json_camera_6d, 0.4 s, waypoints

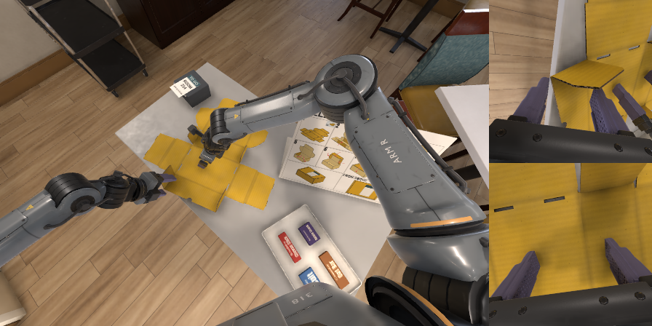R -153 -33 752, -35 20 92, 38 -86 33, 94. L -285 82 672, 28 3 96, 60 -79 -14, 60. Base. Head -20 69. Camera 1508, 0 -36 -93
{"right": {"position": [-0.153, -0.033, 0.752], "rotation": [-0.857, -0.463, -0.227, 0.380, -0.865, 0.329], "gripper": 0.094}, "left": {"position": [-0.285, 0.082, 0.672], "rotation": [-0.751, -0.616, 0.238, 0.599, -0.787, -0.145], "gripper": 0.060}, "base": [0.000, 0.000, 0.000], "head": [-0.356, 1.201]}

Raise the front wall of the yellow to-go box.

{"right": {"position": [-0.151, -0.027, 0.761], "rotation": [-0.862, -0.455, -0.224, 0.383, -0.873, 0.301], "gripper": 0.094}, "left": {"position": [-0.253, 0.101, 0.677], "rotation": [-0.872, -0.455, 0.179, 0.453, -0.890, -0.055], "gripper": 0.060}, "base": [0.000, 0.000, 0.000], "head": [-0.356, 1.200]}
